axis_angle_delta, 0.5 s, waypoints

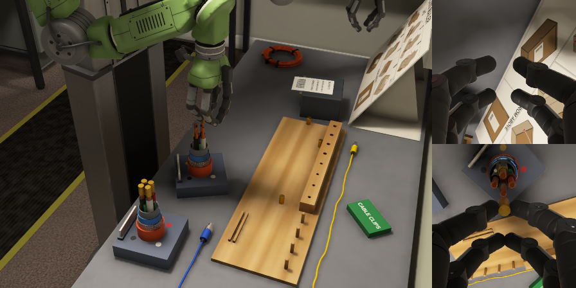R 272 -117 1003, -1 0 -100, 7 100 0, 8, tips 19 -11 147, 18 13 147, -18 7 146, -18 -6 146. L 354 574 978, 0 0 -100, 82 58 0, 15, tips 18 16 147, 18 -15 147, -18 -15 147, -18 15 147. Base. Camera 794 -866 1626, -45 66 -61, 83 56 0

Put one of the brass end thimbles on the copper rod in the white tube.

right position: -0.3 0.1 -1.2; gripper: 0.0; thumb: 0.0 0.4 -0.2; index: 0.0 -0.7 -0.2; middle: 0.0 -0.3 -0.2; ring: 0.0 0.3 -0.1
left position: -0.1 -0.1 0.1; rotation: -0.74 -0.67 0.00 0.5; gripper: 1.5; thumb: 0.0 0.1 -0.1; index: 0.0 0.0 0.0; middle: 0.0 0.0 0.0; ring: 0.0 0.0 0.0
base: 0.0 0.0 0.0
